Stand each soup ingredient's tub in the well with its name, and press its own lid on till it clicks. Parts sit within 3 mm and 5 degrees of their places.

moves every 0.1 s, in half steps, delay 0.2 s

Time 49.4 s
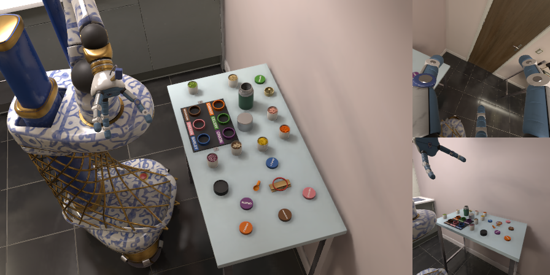C553 R424731439524550417403505475142t500418647i571541647m429541647e380694568

hold
R502498498
R507492493498500498500
R516484484497500494500
R527474475497498490500
R538470466495496489500
R549476460495492491500
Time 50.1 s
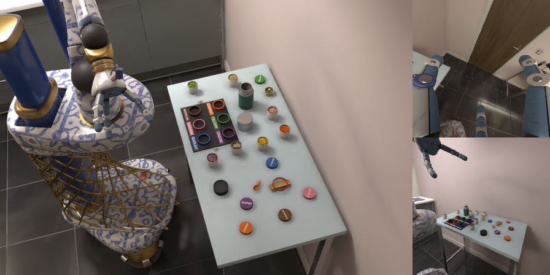C553 R425730438525549417403506475142t500418647i571541647m429541647e381693566

R561492459497486496500e513464441
R575512461498480504500
R590536471499470512500
R614566492497458522500
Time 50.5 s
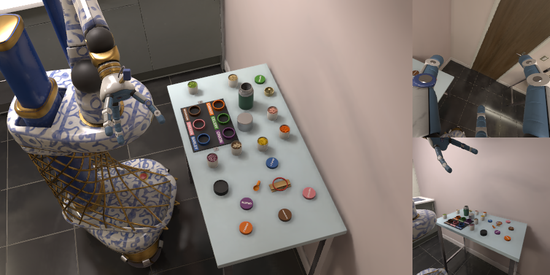C553 R436725430533545417406512469142t500418647i571541647m429541647e383686556

R631592520494446532500
R645610548492436535500
R646620572490430535500e519480375
R643626596488428535500e528488366
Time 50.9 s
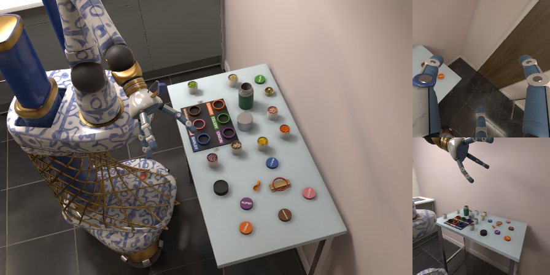C553 R458738429547550427417497445142t500418647i571541647m429541647e386678538

R633628619486428533500
R626624642487428527500
R614610655490434517500e568528375
R599594663493440509500e571542378
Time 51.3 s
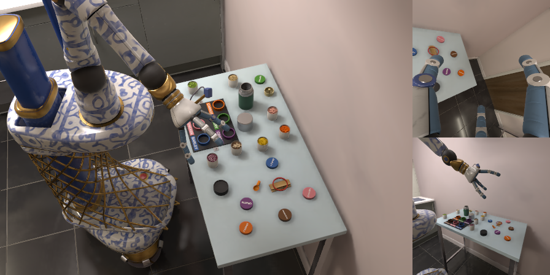C553 R484760444562557447450477417142t500418647i571541647m429541647e393676512

R579576665493446505500e571552384
R560564670496450503500e576564390
R542550668496456502500e575574400
R525536662498458502500e573584410
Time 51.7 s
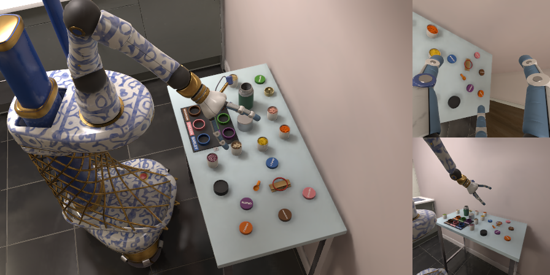C553 R506782476573562472493466406142t500418647i571541647m429541647e408684488

R512522651498462502500e570588422
R500512635498466504500e567592434
R491506622498468504500e563596445
R485500607500472504500e558596457
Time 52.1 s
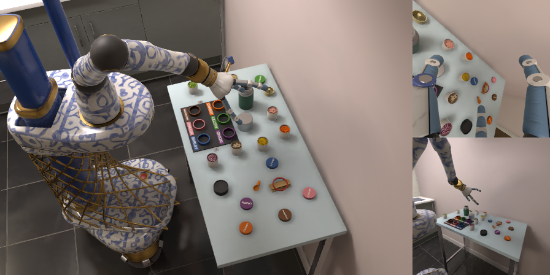C553 R513791510577563493522463410142t500418647i571541647m429541647e424700471

R483496591500476504500e550592466
R481494574499478506500e543586477
R478492562499480506500e536580482
R480492550499482506500e531572490
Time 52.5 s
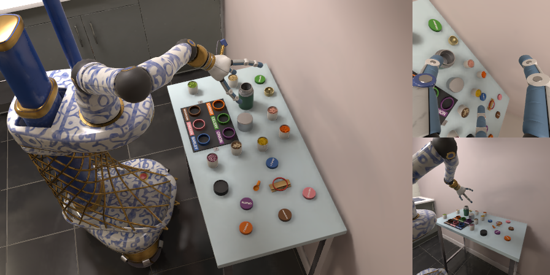C553 R511792537575566509543463418142t500418647i571541647m429541647e436719462

R481494538499486506500e525562493
R484494528500488504500e519550496
R487496523500490502500e514538498
R492498513500494502500e510526499
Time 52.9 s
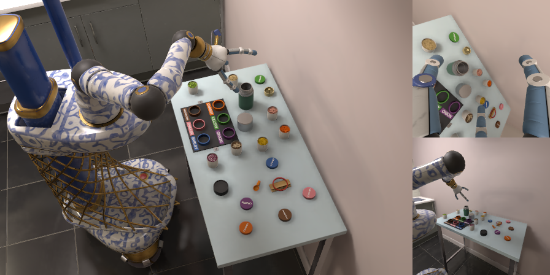C553 R507791547570569517554464424142t500418647i571541647m429541647e443733460

R495498507e506514501
hold
hold
hold
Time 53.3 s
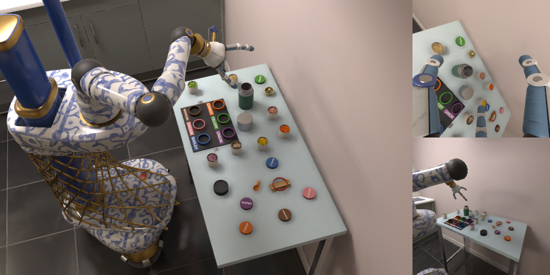C553 R504790552568571521559465427142t500418647i571541647m429541647e445739460

R520514482500502500500t500504500i497498500m503498500
R543528463500506500500t500509500i492495500m508495500
R568542442500510500500t500512500i490494500m510494500e490532481
R581550429500514500500t500510500i491495500m509495500e494544483
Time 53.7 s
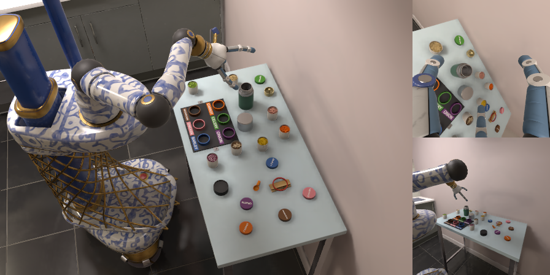C553 R507792550568571520558465427142t500421647i569540647m431540647e445740459

R590556422500516498500t500507500i491495500m509495500e496544485
R590556420500518498500t500506500i491495500m509495500e501544492
R592558421500520498500t500505500i491495500m509495500e506542499
R592560421498520498500t500506500i491495500m509495500e511544505
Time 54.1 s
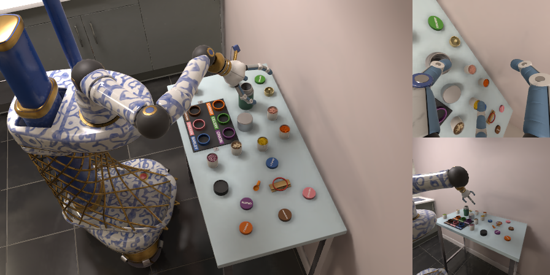C553 R524803535570571513551465421116t500433647i557533647m443533647e444748456

R588564424498518498500t500507500i491495500m509495500e511544507
R581564429500516498500t500508500i490495500m510495500e515544512
R565564443500510498500t500508500i496498500m504498500
R543554463500506498500t500508500i496498500m504498500
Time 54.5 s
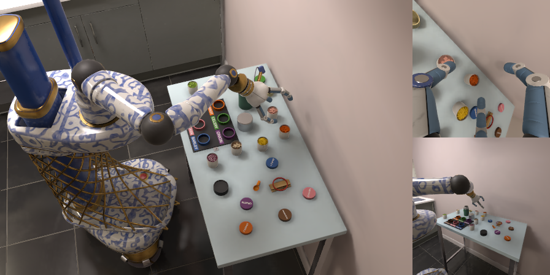C553 R543816519571570504540464415094t500441647i546526647m454526647e445756456

R520534482t500508500i497498500m503498500
R507512495t500499499i495497499m505497499
Rt500512498i480488495m520488495
Rt500503500i500499500m500499500
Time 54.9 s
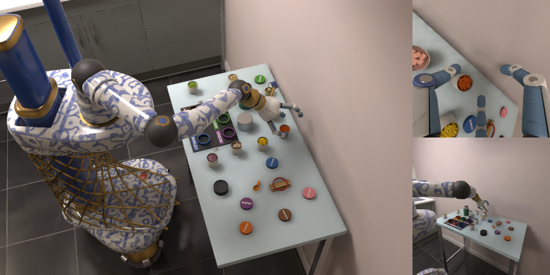C553 R551825512572570501536465414079t500451647i541524647m459524647e448763458

R500502502t500509499i494496499m506496499
R498520504t500501501i500500502m500500502e498520500
R495540505t500507501i492496501m508496501e502532504
R496548503t500510501i491495501m509495501e503534506
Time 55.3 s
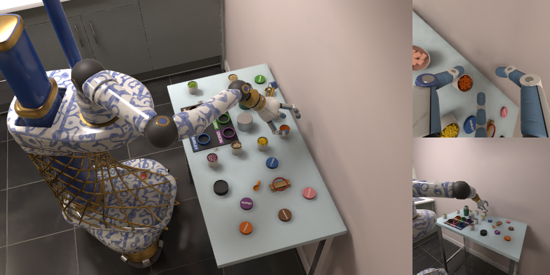C553 R551826513572570501536464414062t500458646i533519646m467519646e448763458

R498542502t500512500i490494500m510494500e503526506
R500524500t500513500i494496500m506496500e500514502
R500510500t500504500i495497500m498501500e498508500
Rt500502499i498499499m502496499
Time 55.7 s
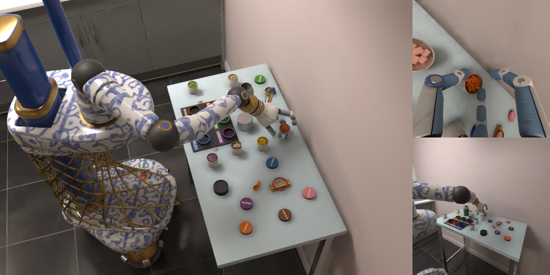C553 R550834513572570501536464414041t500468647i523513647m477514647e448769459

R500504498498500500500t500504498i495497498m507491497
Rt500507497i491495496m512489495
Rt500509497i491495496m512489495
R500496500i494497497m510489495
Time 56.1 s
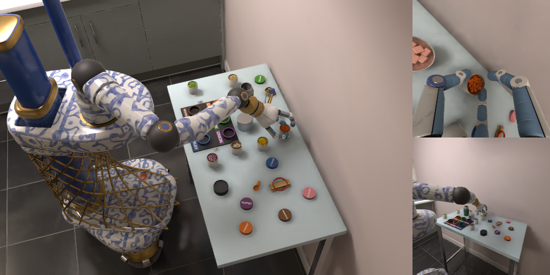C553 R550835513572569501536464414036t500470647i518510645m478516647e448770459

R498486500
R487464506500498500500m508488495
R472444517500494500500
R450426532500484500500e477454473
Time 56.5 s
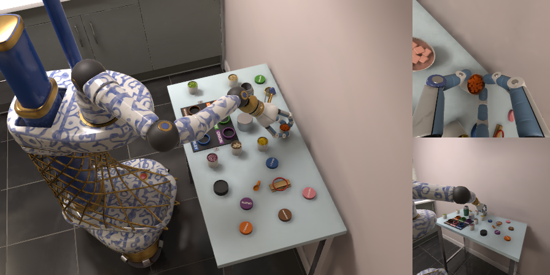C553 R550833513572570501536464414029t500470646i511506642m480516646e448770459

R430418546500472500500
R408430557500464500500m507487495e458446463
R398454564500460500500e458458467
R391478569500456502500e459474469
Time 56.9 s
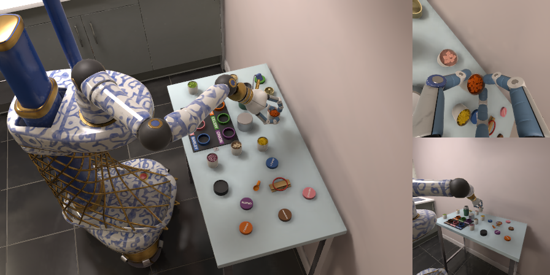C553 R538818521572569511547463420029t500470647i511506642m481516646e443760454

R389492571500452502500e461482471
R388504573500452502500e470486480
R389514571500454502500m506487496e476494483
R393534568502458502500e487514492
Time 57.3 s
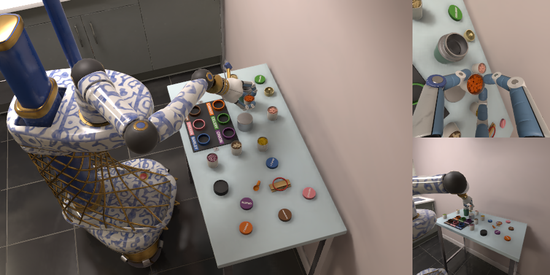C553 R515814535565569532570463438029t500470647i511506642m480516646e435754447

R404554563502464500500e497536496
R428564548502474500500e502552500
R452556530500486502500e502550500
R476534515500494502500e503534504
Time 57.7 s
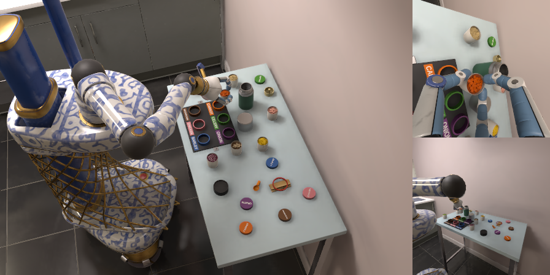C553 R494822549554569548584463459029t500470647i511506642m480515646e432757445

R491514505
hold
Rm506486495
hold
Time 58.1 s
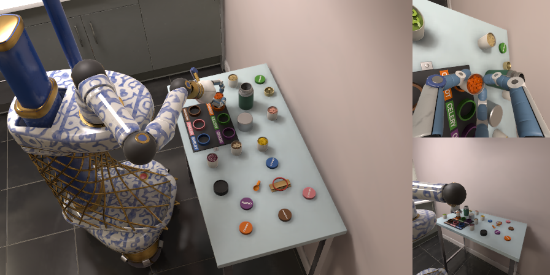C553 R489828552552569550585463463029t500470647i511506642m480515646e432765445

R500502500502500502500
R498506500
R498512500502500500500
R498516500
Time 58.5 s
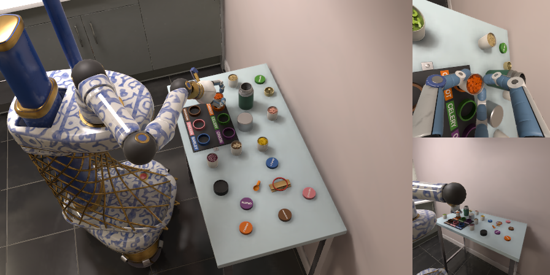C553 R489829552551570551586465463030t500469647i511506642m479514646e432765445

R500518500
R500516500
R500514500
R500510500
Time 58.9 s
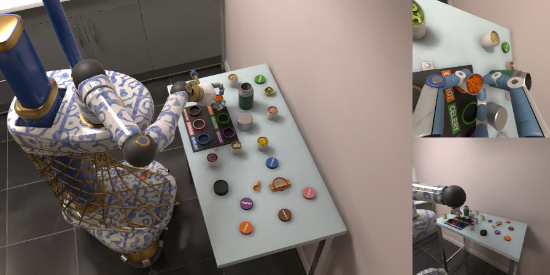C553 R489832552551569551586465463030t500469647i511506642m478514646e432767445

R500506500
hold
hold
R500502500t500507498m505490497
R500500500t500502499m502496499
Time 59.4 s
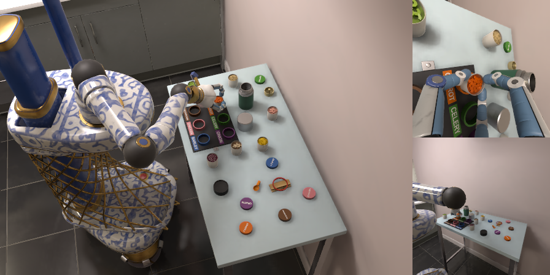C553 R489834552551569551586465462030t500470646i511506642m479515646e431769445

Rt500499500i501500500m499500500
R500498500t500498500i501501500m499500500
R500496500t500498500i502501500m498500500
R500490500t500498500i503502500m498500500e500494500
R500466500t500494500i508505502m494502500e500474498
R499444494t500490500i518510504m489505500e495450493
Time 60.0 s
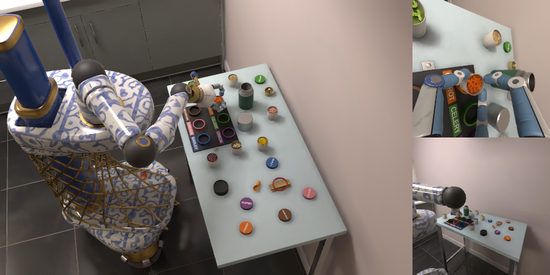C553 R489833552551569551586465462033t500468647i512507642m477516647e432769445

R495450461500504502500t500485500i523513504m486507500
R493468425500508502500t500490500i519511503m489505500e432444462
R489484396498516502500t500496500i512507501m493503500e409456457
R486494381498524504500t500501500e398462461
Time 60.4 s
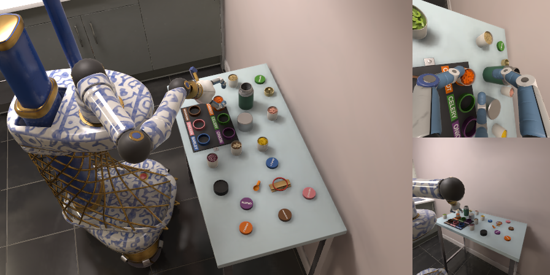C553 R488824546551570550585465461065t500455647i531518646m465521647e429760443

R487498377495530505500i503502500e401462470
R487500376495532507500e408462481
R486500379495534507500e411462485
R487500377495534507500e416464494
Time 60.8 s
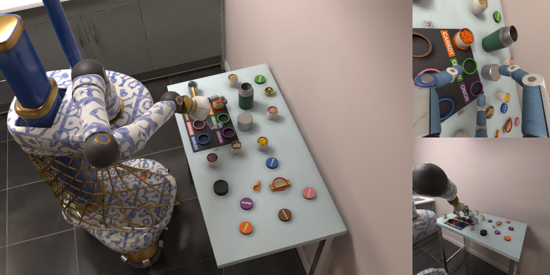C553 R486823522557572539578466447075t500454647i539523647m461523647e409751435

R487504377495530505500e420464498
R488510384495526505500e433468502
R489520408498518504500e451484502
R493526439498510502500e474500501
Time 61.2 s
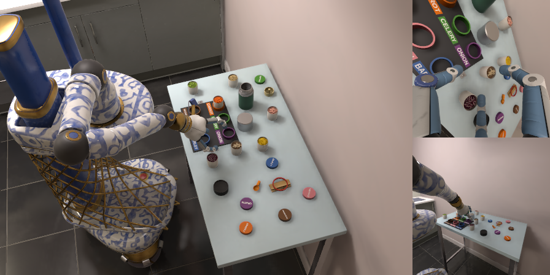C553 R484823496561576523566468432075t500454647i539523647m461523647e391743433

R498520469e488506499
R499508488e498502500
hold
hold
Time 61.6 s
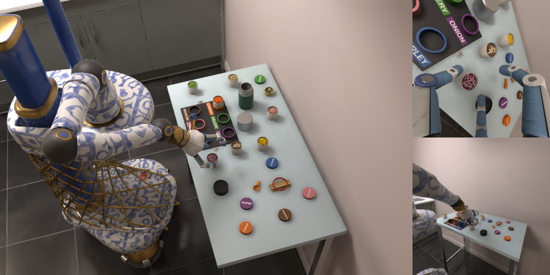C553 R483828484562577519562468428075t500454647i539523647m461523647e384742433

R503516504t500503500i498498500m502498500
R505532505t500508500i493496500m507495500e505544491
R504536502t500512500i490494500m510494500e505550493
R500530500t500512500i489494500m511494500
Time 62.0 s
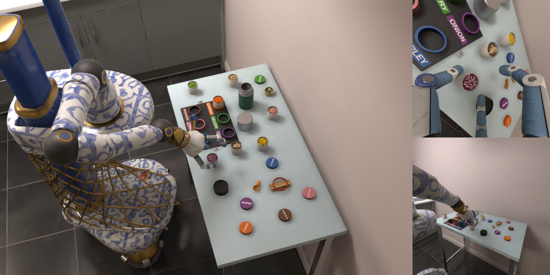C553 R483829484561577519562468428075t500455647i539523647m461523647e384743433

R498520500t500512500i489494500m511494500
Rt500512500i489494500m511494500
R500502500t500504499i497498499m503498499
Rt500503498i497498498m505496497
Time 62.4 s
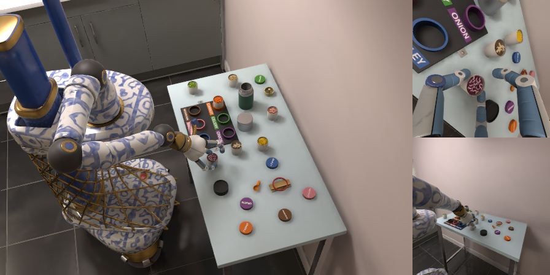C553 R483835484562577519562468428047t500469647i528516647m472516647e384751431

Rt500505497i495497497m509492495
R500498500t500507497i493496497m510491495
R500494500t500508497
R502486502t500510497i495497498m508490496
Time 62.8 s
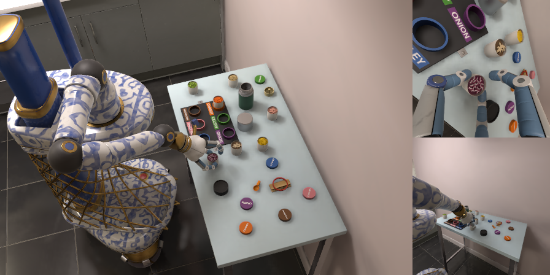C553 R483835484561577518562468428038t500471646i520512645m476516646e385751431

R506470515
R514456532502502500500m508489497
R531456562502504500500e550504500
R547466590500506500500e592538503
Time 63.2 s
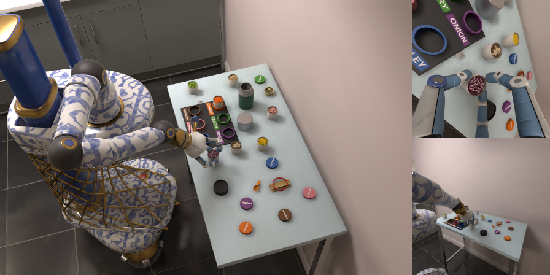C553 R484831486561577518561468428033t500472646i515508642m477517646e385748432

R555484607500508500500e622558511
R553498607500508498500t500508497m508488495e630556524
R542510588500506498500e609550529
R529518560e575538525
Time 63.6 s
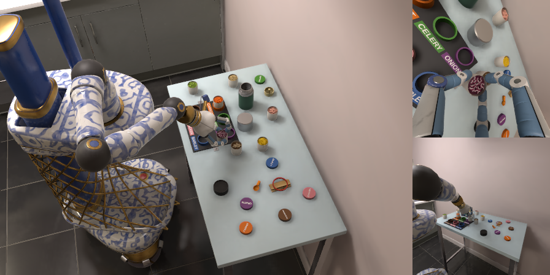C553 R492826502562577516559469425032t500472646i514508642m477517647e403753433

R514514530m507487496e538524517
hold
hold
hold
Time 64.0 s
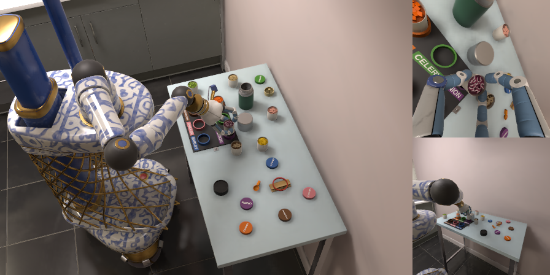C553 R499828516563577514556468424032t500472646i514508642m477516646e420761438

R500506502502500500500
R500512502
R500516502
R500518500
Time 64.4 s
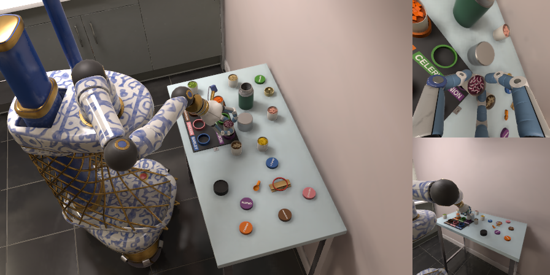C553 R498829516563577515556469424033t500472646i514508642m476516646e420761438

R500518500
R500518500
R500514500m507487495
R500510500
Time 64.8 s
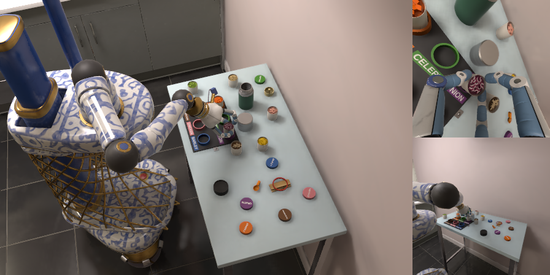C553 R498833516563577515557469424033t500472646i514508642m476516646e420764438

R500506500
hold
hold
R500500500t500504499m504494498
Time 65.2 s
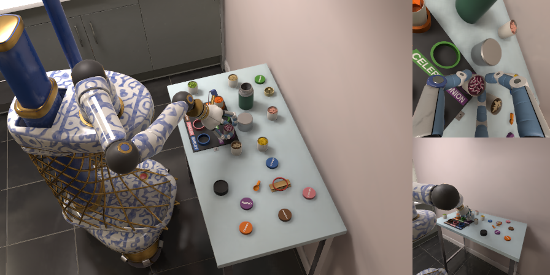C553 R498835516563577515557469424033t500472646i514508642m476515646e420765439

R500498500t500499500m500500501e498504500
Ri501501500m499500500e498504500
R500498500t500498500i502501500m499500500
R500496500t500498500i503502500m498500499
R500490500t500497500m498501500
R500466500t500492500i513507503m492504500e498476498
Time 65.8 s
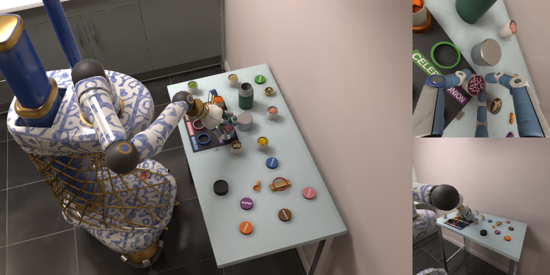C553 R498834516563577515557469424036t500470646i515509642m474517647e420766438

R497444508t500487500i519511504m488506500e502462498
R485440537500498500500t500488500i519511503m489505500
R475450572500494500500i513508502e546478522
R465470603500490498500i507504501e570502537
